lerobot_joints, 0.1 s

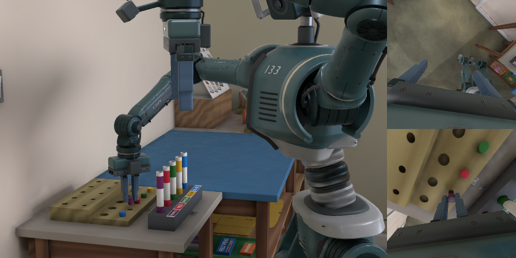R joints 96 57 -123 101 -92 61 -69, 437 -312 50, 0 0 -100, -92 -39 0, 18. L joints -3 124 22 98 127 -101 19, 358 402 436, 0 0 -100, 0 -100 0, 110. Torso joints 426. Base. Camera 451 1312 563, -12 -97 -19, -99 12 -1
{"right_j1.pos": 95.7, "right_j2.pos": 57.0, "right_j3.pos": -123.3, "right_j4.pos": 101.0, "right_j5.pos": -92.3, "right_j6.pos": 61.3, "right_j7.pos": -69.3, "right_grip.pos": 16, "left_j1.pos": -2.7, "left_j2.pos": 123.8, "left_j3.pos": 22.4, "left_j4.pos": 97.6, "left_j5.pos": 126.8, "left_j6.pos": -101.4, "left_j7.pos": 19.1, "left_grip.pos": 100, "t1.pos": 426.2, "forward.pos": 0.0, "left.pos": 0.0, "turn_left.pos": 0.0}

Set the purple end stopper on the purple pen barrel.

{"right_j1.pos": 101.0, "right_j2.pos": 59.5, "right_j3.pos": -121.1, "right_j4.pos": 107.1, "right_j5.pos": -90.6, "right_j6.pos": 67.7, "right_j7.pos": -66.8, "right_grip.pos": 0, "left_j1.pos": -2.7, "left_j2.pos": 123.8, "left_j3.pos": 22.4, "left_j4.pos": 97.6, "left_j5.pos": 126.8, "left_j6.pos": -101.4, "left_j7.pos": 19.1, "left_grip.pos": 100, "t1.pos": 426.2, "forward.pos": -0.1, "left.pos": -0.1, "turn_left.pos": 0.0}
